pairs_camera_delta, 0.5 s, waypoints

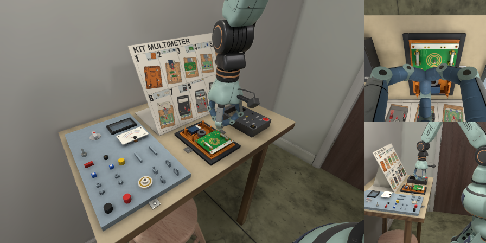R 119 12 587, 1 83 55, -99 8 -9, 0, tips 0 -8 133, 7 4 133, -7 4 133. Camera 399, -1 -83 -55

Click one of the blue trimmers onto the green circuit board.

position x=+0 y=+0 z=+0 grip=+142 thumb thumb_x=+0 thumb_y=-71 thumb_z=+16 index index_x=+63 index_y=+37 index_z=+14 middle middle_x=-63 middle_y=+36 middle_z=+14
